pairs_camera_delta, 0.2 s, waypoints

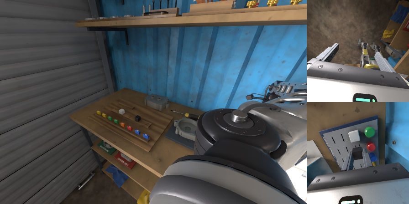R 548 119 595, 0 85 53, 54 -45 71, 26. L -413 229 -76, 0 85 53, 53 -45 72, 110. Base. Head -58 32. Camera 508, 0 -85 -53

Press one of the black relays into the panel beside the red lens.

R: position x=+0 y=+2 z=+2 grip=-26 | base forward=+0 left=+0 turn_left=+0.0 | head pan=+0.1 tilt=+0.0
